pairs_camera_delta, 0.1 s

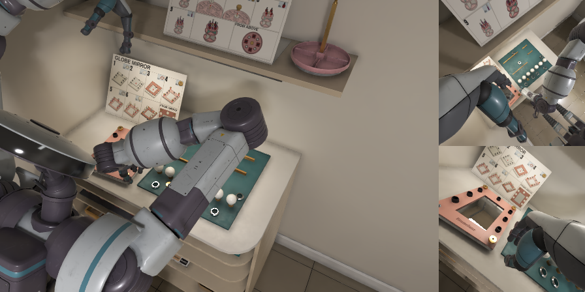R -337 112 1200, -2 71 71, 32 -67 68, 36, tips 21 30 153, 34 86 155, 9 87 155. L -337 -322 922, -30 95 8, -53 -10 -84, 119, tips 21 14 152, 30 -130 154, 6 -130 154. Base. Camera 1017, 3 -71 -70

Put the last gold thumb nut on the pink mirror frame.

R: position x=+17 y=+5 z=-4 rotation rx=+0.3 ry=-6.7 rz=-6.7 grip=+1 thumb thumb_x=+0 thumb_y=+0 thumb_z=+0 index index_x=+0 index_y=+0 index_z=+0 middle middle_x=+0 middle_y=+0 middle_z=+0 | L: position x=+0 y=+0 z=+0 rotation rx=+0.0 ry=+0.0 rz=+0.1 | base forward=+0 left=+0 turn_left=+0.0
